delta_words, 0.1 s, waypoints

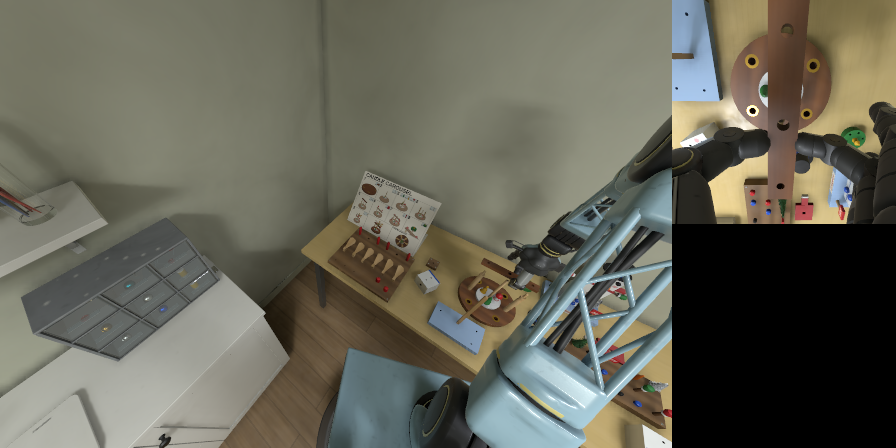R 666 750 420, -1 100 2, 65 -1 76, 22, tips 0 -25 157, 30 96 176, 0 20 159, -30 102 174. Base. Camera 1759, 0 73 68, 100 0 0

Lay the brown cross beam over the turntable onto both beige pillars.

R right 4 down 14 near 11 cw 2 close 14t500509496i500500500m500485493r500505497 B500500500
